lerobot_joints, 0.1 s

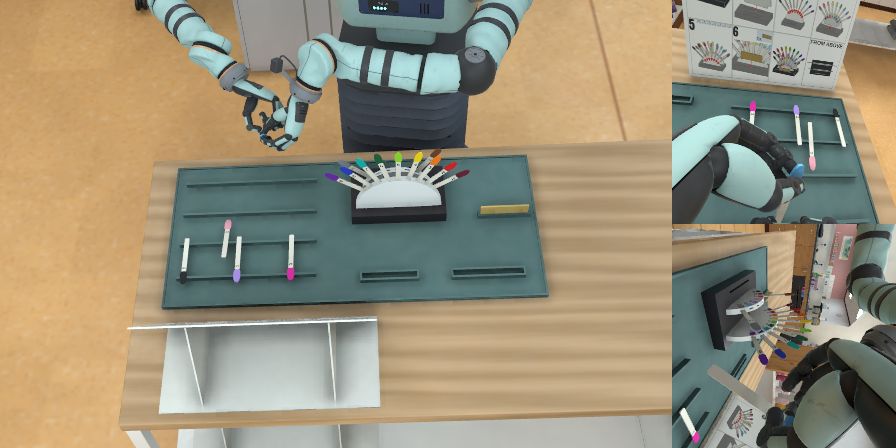R joints 18 86 -6 128 116 -36 -69, 461 -232 192, 74 19 -64, -13 98 14, 10, tips 14 23 91, 14 55 91, 5 36 62. L joints 101 14 -68 85 82 -84 171, 486 -227 213, 2 -79 -61, -80 -37 47, 0, tips 13 -34 103, 18 -46 102, 3 -45 101. Torso joints 216. Base. Camera 1625 192 1605, -56 -14 -82, -17 98 -6
{"right_j1.pos": 17.6, "right_j2.pos": 85.5, "right_j3.pos": -6.3, "right_j4.pos": 128.4, "right_j5.pos": 116.2, "right_j6.pos": -36.2, "right_j7.pos": -69.0, "right_grip.pos": 12, "right_thumb_x.pos": 14.3, "right_thumb_y.pos": 23.2, "right_thumb_z.pos": 90.7, "right_index_x.pos": 14.5, "right_index_y.pos": 55.3, "right_index_z.pos": 91.4, "right_middle_x.pos": 4.9, "right_middle_y.pos": 36.3, "right_middle_z.pos": 62.2, "left_j1.pos": 101.4, "left_j2.pos": 13.8, "left_j3.pos": -68.1, "left_j4.pos": 85.5, "left_j5.pos": 81.8, "left_j6.pos": -84.0, "left_j7.pos": 171.5, "left_grip.pos": 0, "left_thumb_x.pos": 13.4, "left_thumb_y.pos": -33.6, "left_thumb_z.pos": 103.4, "left_index_x.pos": 18.3, "left_index_y.pos": -45.7, "left_index_z.pos": 102.3, "left_middle_x.pos": 3.4, "left_middle_y.pos": -45.2, "left_middle_z.pos": 101.1, "t1.pos": 215.7, "forward.pos": 0.0, "left.pos": 0.0, "turn_left.pos": 0.0}

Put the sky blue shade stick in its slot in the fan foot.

{"right_j1.pos": 16.9, "right_j2.pos": 87.7, "right_j3.pos": -3.7, "right_j4.pos": 127.5, "right_j5.pos": 122.1, "right_j6.pos": -39.9, "right_j7.pos": -69.4, "right_grip.pos": 12, "right_thumb_x.pos": 14.4, "right_thumb_y.pos": 22.7, "right_thumb_z.pos": 90.7, "right_index_x.pos": 14.6, "right_index_y.pos": 56.0, "right_index_z.pos": 91.6, "right_middle_x.pos": 4.7, "right_middle_y.pos": 36.4, "right_middle_z.pos": 62.4, "left_j1.pos": 101.3, "left_j2.pos": 14.7, "left_j3.pos": -68.2, "left_j4.pos": 86.8, "left_j5.pos": 82.3, "left_j6.pos": -84.6, "left_j7.pos": 171.4, "left_grip.pos": 0, "left_thumb_x.pos": 13.5, "left_thumb_y.pos": -37.5, "left_thumb_z.pos": 102.2, "left_index_x.pos": 17.9, "left_index_y.pos": -44.1, "left_index_z.pos": 101.9, "left_middle_x.pos": 3.6, "left_middle_y.pos": -44.0, "left_middle_z.pos": 100.8, "t1.pos": 215.7, "forward.pos": -0.1, "left.pos": 0.0, "turn_left.pos": 0.0}
